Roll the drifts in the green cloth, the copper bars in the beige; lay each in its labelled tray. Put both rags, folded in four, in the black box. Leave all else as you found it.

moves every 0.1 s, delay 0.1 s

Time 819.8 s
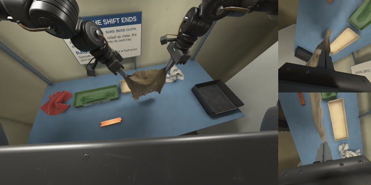C557 R537587345480598502477493597002e607514320 L482586332541591510447514584001e394511313 E497557

hold
hold
hold
hold
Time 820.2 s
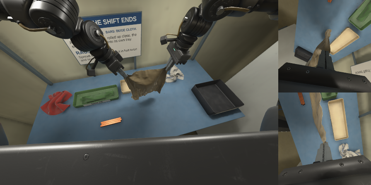C557 R537587345480598502477493597002e607514320 L482586332541591510447514584001e394511313 E497557

hold
hold
hold
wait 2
B493500500
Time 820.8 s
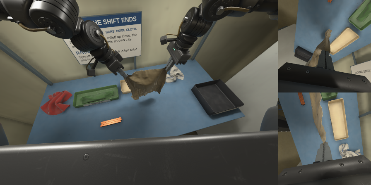C557 R537587345480598502477493597002e607514320 L482586332541591510447514584001e394511313 E497557

B480500500
B464500500
B453500500
B447500500
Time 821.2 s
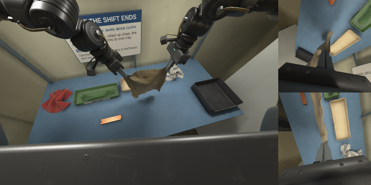C558 R537588344480598501477494597002e607514314 L482587331541591509447515584001e394511307 E497557

B448500499
B455500499
B468500500
B484500500
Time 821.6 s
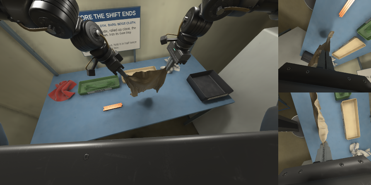C557 R537587346480598504477492597002e607515321 L482586332541590511447514584001e394512315 E497557

hold
hold
hold
hold
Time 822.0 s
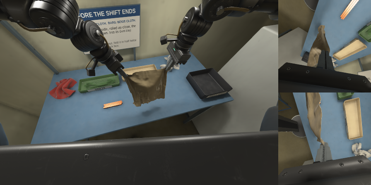C557 R537588345480598502477493597002e607514319 L482587331541591510447515584001e394511312 E497557

hold
hold
hold
hold
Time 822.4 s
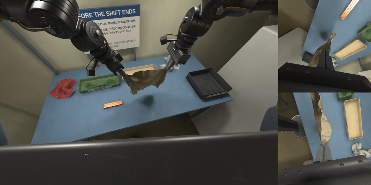C557 R537587345480598503477493597002e607514320 L482586332541591511447514584001e394511314 E497557

hold
hold
hold
hold
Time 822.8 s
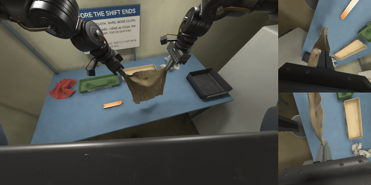C557 R537587345480598502477493597002e607514320 L482586332541591510447514584001e394511313 E497557

hold
hold
R501502512501500500500e496493499 L499502512501501501500
R502503524e491491501 L497504523502501502500
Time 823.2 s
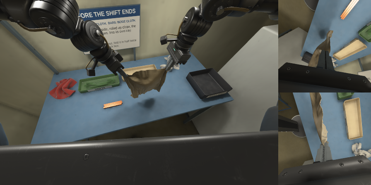C557 R537588345480598502477493597002e607513320 L482586332541591510447514584001e394511313 E497557

R502503531502500499500 L497505529502502502500
R502504532 L497506530502502502500
R502504530502500499500 L497505529503502502500
R503504530503500500500 L497505528503501503500
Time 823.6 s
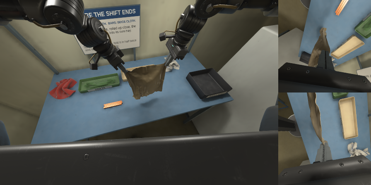C557 R538589358481598504477491597002e602513322 L481589344539591512449510586001e397514316 E497557

R503503529503500500500 L497504527503501503500
R503503529503501500500 L497504528503502502500
R503503530503501499500 L497505529502502502500
R502504528 L497505527502501502500
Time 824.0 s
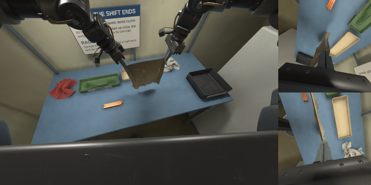C557 R539590371481598508477488597002e596515325 L480590356536592514451505587001e401515318 E497557

R501502518 L498503517
hold
hold
L500499498
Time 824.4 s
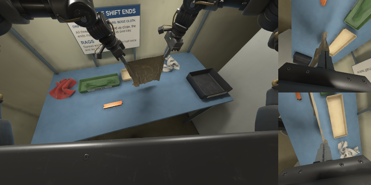C557 R539591377481598509477487597002e594515326 L479592362535593515452504588001e403515319 E497557

hold
R500501501
L499501502
hold
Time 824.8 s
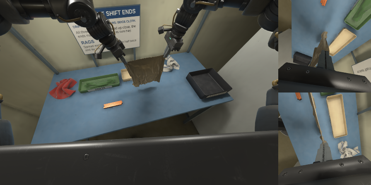C557 R539591377481598509477487597002e594515326 L479591362535593515452503587001e403515319 E497557

hold
hold
hold
L500501500
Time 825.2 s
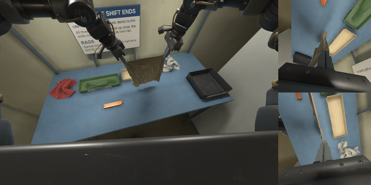C557 R539591377481598509477487597002e594515326 L479591363535593516452503587001e403515319 E497557

hold
hold
hold
hold
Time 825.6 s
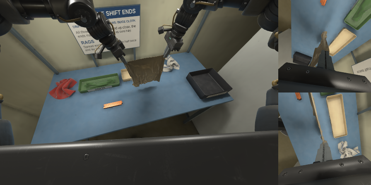C557 R539591377481598509477487597002e594515326 L479591363535593515452504587001e403516319 E497557

hold
hold
hold
hold
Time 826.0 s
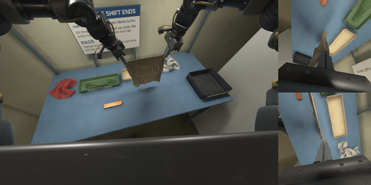C557 R539591377481598509477487597002e594515326 L479591363535593515452503587001e403516319 E497557

hold
hold
hold
hold
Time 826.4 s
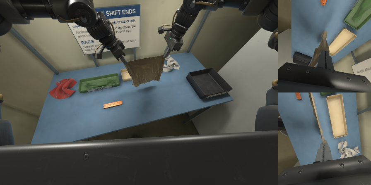C557 R539591377481598509477487597002e594515326 L479591363535593515452503587001e403516319 E497557

hold
hold
hold
hold
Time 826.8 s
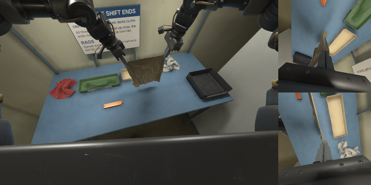C557 R539591377481598509477487597002e594515326 L479591363535593515452503587001e403516319 E497557

hold
R498509508503500499500 L498508508503500504500
R496517517505500498500 L496516517506499507500
R495521522505500498500 L496521522506499508500
R494520523505501498500e484508507 L496521523506498508500
